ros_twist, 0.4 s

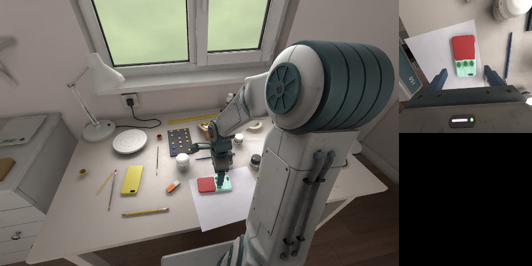R 396 -15 835, 0 0 -100, 100 -7 0, 89. Base. Head -11 42. Camera 5 134 1421, 72 -14 -67, -20 -98 0

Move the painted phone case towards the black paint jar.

twist: {linear: {x: -0.009, y: -0.078, z: -0.139}, angular: {x: 0.00, y: 0.00, z: -0.03}}
gripper: {position: 0.089}
cmd_vel: {linear: {x: 0.000, y: 0.000}, angular: {z: 0.000}}
head: {pan: 0.00, tilt: 0.00}
